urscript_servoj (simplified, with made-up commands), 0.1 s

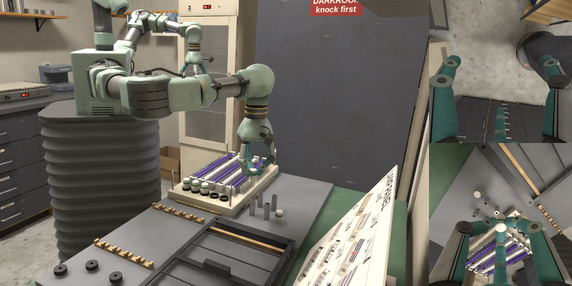R joints 95 74 -91 98 -126 113 13, 443 -473 1014, 1 -1 -100, -90 43 -1, 14, tips 0 -15 145, 13 8 145, -13 8 146. L joints -21 126 25 112 -87 93 -84, 393 376 1141, 0 0 -100, 0 -100 0, 142, tips 0 82 147, 71 -41 147, -71 -41 147. Torso joints 400. Base. Camera 173 -1279 1359, 19 93 -30, 98 -19 2
right: servoj([1.6605, 1.2846, -1.5959, 1.7109, -2.1990, 1.9784, 0.2192])
right: rq_move(230)
right: set_thumb([0.000, -0.015, 0.145])
right: set_index([0.013, 0.008, 0.145])
right: set_middle([-0.013, 0.008, 0.146])
left: servoj([-0.3647, 2.1954, 0.4295, 1.9614, -1.5123, 1.6144, -1.4736])
left: rq_move(0)
left: set_thumb([0.000, 0.082, 0.147])
left: set_index([0.071, -0.041, 0.147])
left: set_middle([-0.071, -0.041, 0.147])
set_torso([0.400])
set_base([0.000, 0.000, 0.0000])

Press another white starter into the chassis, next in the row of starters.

right: servoj([1.6132, 1.3420, -1.5594, 2.0045, -2.1847, 1.9661, 0.4629])
right: rq_move(234)
right: set_thumb([0.000, 0.008, 0.132])
right: set_index([-0.014, -0.008, 0.125])
right: set_middle([0.015, -0.009, 0.124])
